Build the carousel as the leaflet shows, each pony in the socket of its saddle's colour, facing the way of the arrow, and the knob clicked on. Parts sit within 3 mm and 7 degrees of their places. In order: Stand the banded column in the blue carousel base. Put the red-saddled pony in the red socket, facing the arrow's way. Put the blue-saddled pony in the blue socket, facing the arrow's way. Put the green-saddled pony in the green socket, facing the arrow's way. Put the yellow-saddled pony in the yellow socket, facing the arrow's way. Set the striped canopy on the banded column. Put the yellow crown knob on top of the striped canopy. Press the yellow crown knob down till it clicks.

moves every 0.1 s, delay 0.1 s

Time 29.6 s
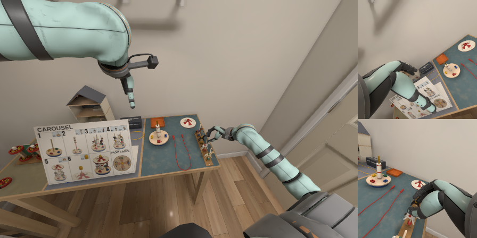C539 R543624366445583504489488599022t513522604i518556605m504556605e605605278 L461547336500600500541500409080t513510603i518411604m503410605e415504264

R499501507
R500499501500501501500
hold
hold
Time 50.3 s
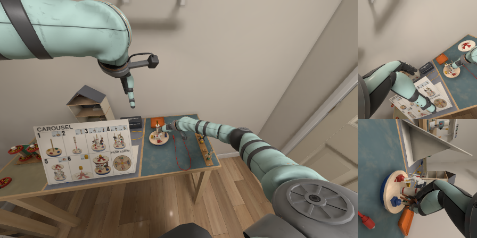C539 R480640393482577561402490483006t512530604i517548605m503548606e562584325 L462547336500600500541500409080t513510603i518411604m503410605e415503263

Rt500499500i500501500m500501500
Rt500498500i500502500m500502500
Rt500498500i500503500m500502500
Rt500497500i500503500m500503500
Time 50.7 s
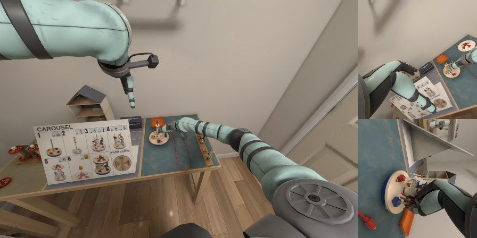C539 R480641393482577561402490483009t512528605i517550605m503550606e561585325 L462547336500600500541500409080t513510603i518411604m503410605e415503263

Rt500497500i500504500m500505500
Rm500504499
hold
hold
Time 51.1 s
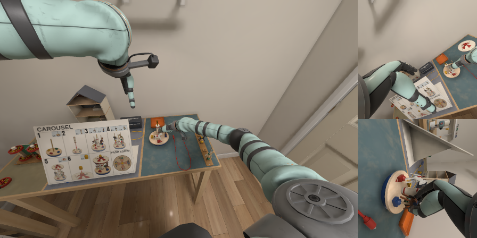C539 R480641393482577561402490483016t512525605i517553605m503554605e561585325 L462547336500600500541500409080t513510603i518411604m503410605e415503263

R499496498 L498499497
R499487498m501499500 L488503491
R500476498 L475507484
R499470498 L464510478
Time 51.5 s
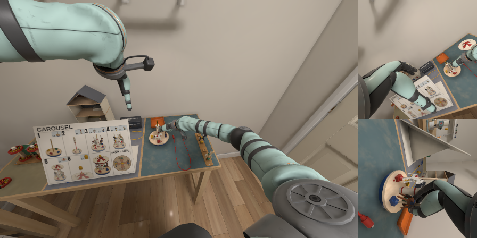C539 R480638393482577561402490483016t512525605i517554605m503554605e562584325 L458548333499600500541501409080t513510603i518411604m503410605e412503262

R499468498t500497500i500502500m500502500 L458513474
R503468498500502500500 L456514473
R509470499500505501500 L456514473
R518474500499510501500 L457513473
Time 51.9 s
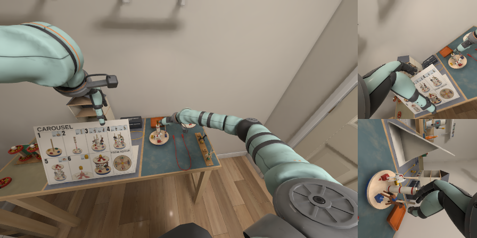C539 R481624393483577561402490486020t512523605i517555605m504555605e567575328 L440555323500600501541501409080t513510603i518411604m503410605e397507251

R525479501499513500500m500501500 L458513474
R530482500499516500500 L458514474
R534483497499519500500 L457514473
R538486491499522501500 L457514473
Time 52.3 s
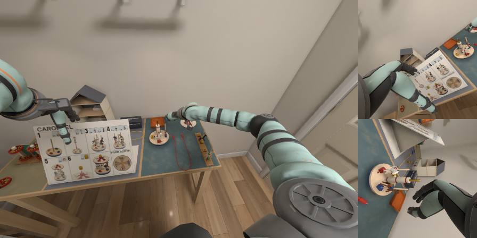C539 R495615394499578563401490511021t512522604i517556605m504556605e580569326 L418562310500600501540501409080t513510603i518411604m503410605e379515230

R542490486499524501500 L457514474499500500500
R543493480499524501500 L457514474
R543496475499524501500 L457513474
R542498473499524501500 L457513474
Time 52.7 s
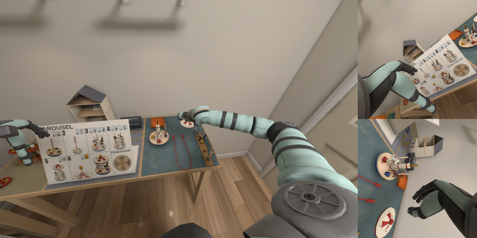C539 R513612387517579559410488542021t512522604i517556605m504556605e590571320 L401568300500600500540500408080t513510603i518411604m503410605e374521215

R542500473499524501500 L457514474
R540504471499525501500 L457514474
R537507468499526500500 L458514474
R533512465499526500500 L459514475
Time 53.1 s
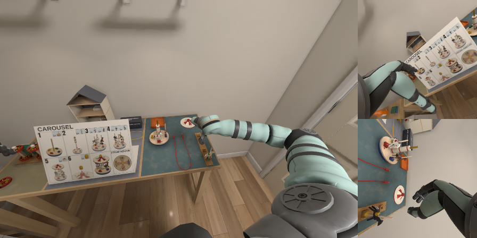C539 R531613375536580549432487572021t512522604i517556605m504556605e600572313 L382575289500600500540500408080t513510603i518411604m503410605e373526197

R528517463499526501500 L460513476
R522520463499524501500 L468510480
R516521466499522500500 L478506486
R511518474499517500500e492527491 L488503492
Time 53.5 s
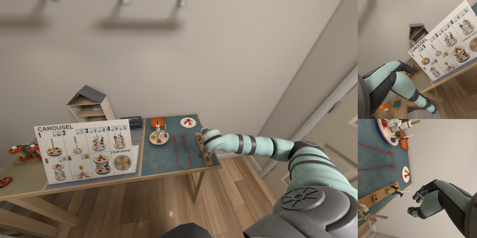C539 R543620359549580533463485592021t512522604i517556605m504556605e603580307 L366581280500600500540500408080t513510603i518411604m503410605e376528185

R506513482498510500500
R503507490498505499500
L502498500
hold
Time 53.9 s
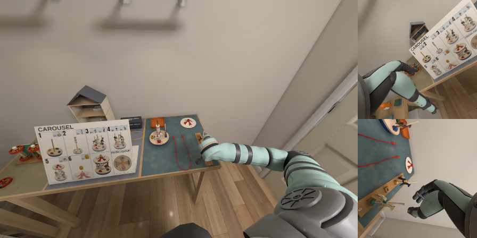C539 R545625353554581525476487596021t512522604i517556605m504556605e601589304 L364582279500600500540500409080t513510603i518411604m503410605e377528184

R500499499500500500500
hold
hold
R501499499
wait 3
R501499500 L501498499
R502500500 L502497499
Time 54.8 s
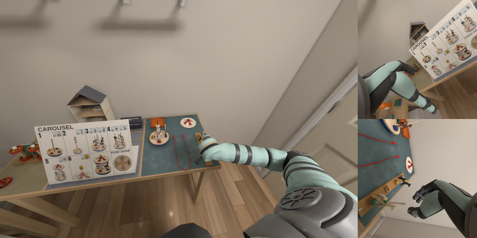C539 R545625353554581525476487596021t512522604i517556605m504556605e601590304 L364582279500600500540500409080t513510603i518411604m503410605e377528184

hold
hold
hold
R501510499
R501521499
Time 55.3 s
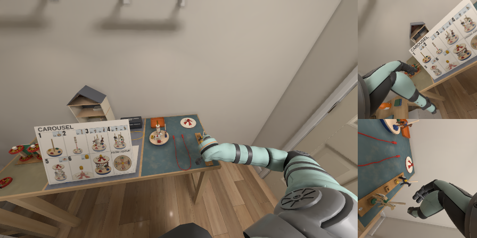C539 R546625353554581525476487596021t512522604i517556605m504556605e601589304 L364582279500600500540500409080t513510603i518411604m503410605e377528184

R501526500
R500528500500500501500
R500525499e497505499
R501521499
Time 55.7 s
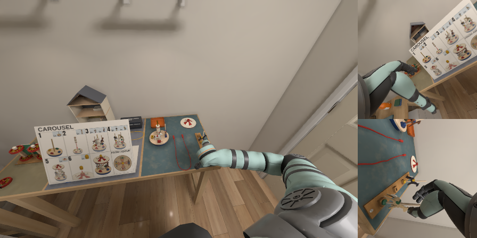C539 R546638353554581524476487596021t512522604i517556605m504556605e600593302 L364582279500600500540500409080t513510603i518411604m503410605e377528184

R501518499
R501515499
R501508499
hold
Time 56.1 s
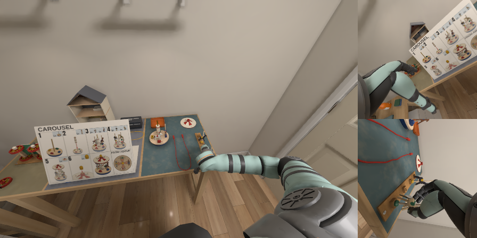C539 R546646353553581524476487596021t512522604i517556605m504556605e599595301 L364582279500600500540500409080t513510603i518411604m503410605e377528184

hold
Rt501503500i500497500m500497500
Rt501505500i500495500m500495500
Ri500495500
Rt500505500i500494500m500495500
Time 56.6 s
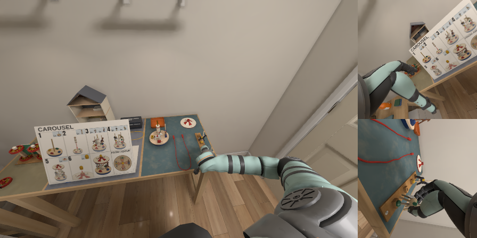C539 R546646353553581524476487596015t513525604i517553606m504553605e599595301 L364582279500600500540500409080t513510603i518411604m503410605e377528184

Rt500504500i500494500m500495500
Rt500504500i500494500m500495500
Rt500505500i500494500m500495500
Rt500501500i500498500m500499500
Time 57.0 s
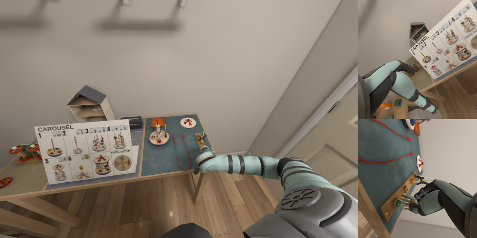C539 R546646353553581524476487596006t513529605i518547606m504548606e599595301 L364582279500600500540500409080t513510603i518411604m503410605e377528184

Rt500503498i500497498
Rt500504498m500500499
hold
R500494499t500503499i500498499
